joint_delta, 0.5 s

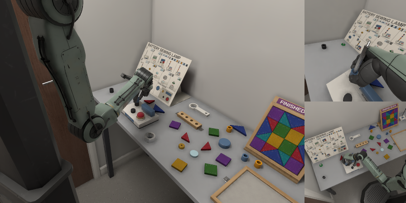R joints 6 -1 107 25 -72 -7, 557 70 81, -3 33 -94, 99 12 1, 20, tips 20 35 149, 31 73 150, 8 75 150, -14 51 67. Torso joints 785. Base. Camera -281 -465 704, 74 39 -54, 47 -88 2

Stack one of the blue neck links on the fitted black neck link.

R501505522497475511519t500490500i499512500m500510500r500497507 B500500500
